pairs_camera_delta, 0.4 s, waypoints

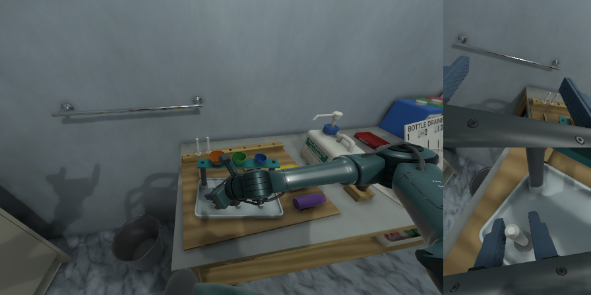R -31 151 522, -53 32 78, 65 -44 62, 28. L -368 -88 102, -10 -44 89, 99 -12 5, 110. Base. Head -12 36. Camera 514, 0 -81 -59

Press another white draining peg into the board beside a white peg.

R: position x=+15 y=-54 z=-48 rotation rx=+0.0 ry=+2.3 rz=+1.8 | L: position x=+0 y=+0 z=+0 | base forward=+0 left=+0 turn_left=+0.0
